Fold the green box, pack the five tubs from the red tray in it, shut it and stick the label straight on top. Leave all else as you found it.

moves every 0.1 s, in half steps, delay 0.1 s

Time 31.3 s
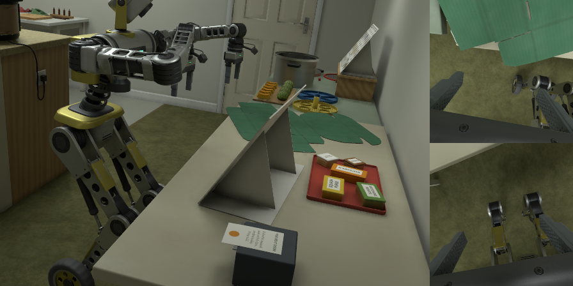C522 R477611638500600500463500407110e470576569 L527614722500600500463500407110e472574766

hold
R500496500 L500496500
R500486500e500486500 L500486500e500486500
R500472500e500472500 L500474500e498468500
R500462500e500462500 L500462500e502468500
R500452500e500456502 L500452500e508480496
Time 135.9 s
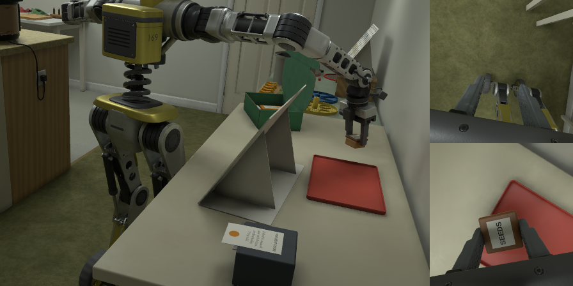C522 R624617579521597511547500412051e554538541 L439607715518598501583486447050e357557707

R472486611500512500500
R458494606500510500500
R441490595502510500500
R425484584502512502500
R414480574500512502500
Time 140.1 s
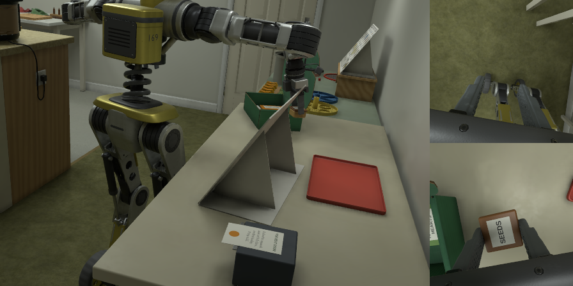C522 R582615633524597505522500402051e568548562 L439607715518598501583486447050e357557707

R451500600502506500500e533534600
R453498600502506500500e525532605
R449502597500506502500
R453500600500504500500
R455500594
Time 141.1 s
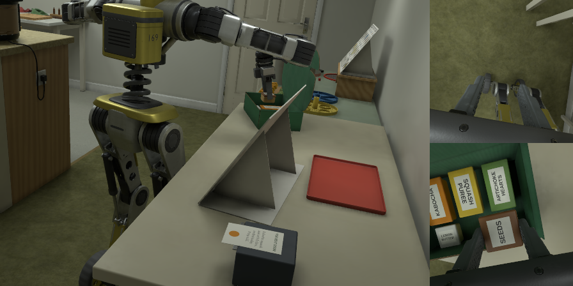C522 R563615670524597504516500401051e573558600 L439607715518598501583486447050e357557707

R490556497
R488564497
R490562497
R494564498e494520506
R498562500e494518508
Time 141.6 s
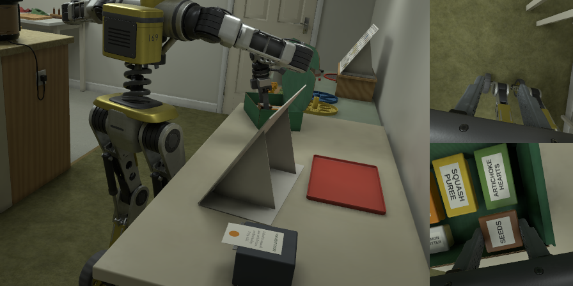C522 R560630670524597504516500401051e571565601 L439607715518598501583486447050e357557707

R500548500
R500532500
R500516500
R498510498500500500510
R498508498500500502508
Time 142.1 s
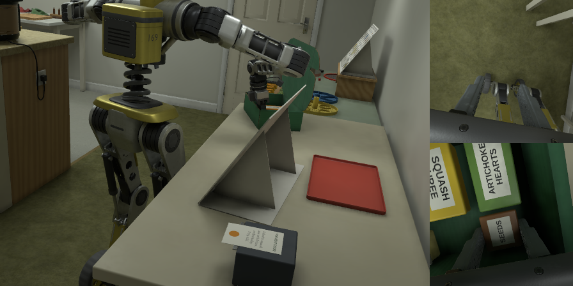C522 R560639670525597504516500401051e570567602 L438607715518598501583486447050e357557706

hold
hold
hold
hold
R500446502
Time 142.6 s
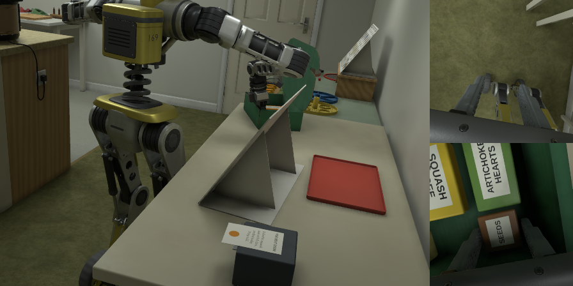C522 R560640669524597504516500401059e570567602 L439607715518598501583486447050e357557707

R496392502
R476380505500490504500
R449394509498476508496e507460516
R415428516497462510500e502474532
R387464520497452514497e493496548
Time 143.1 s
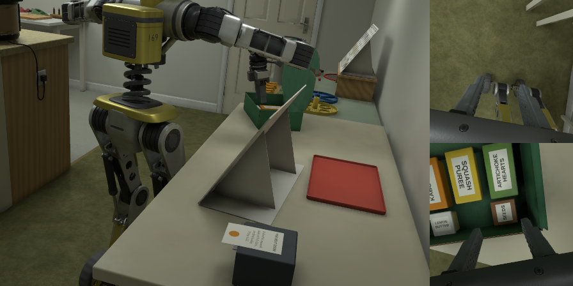C522 R554616671521598506524501403056e573559602 L439607715518598501583486447050e357557706

R373486521499450514500e487510557
R371494523503448514500e481514563
R371498523503448514500e476516567
R371498523505450512500e470516571
R371498521507454510500
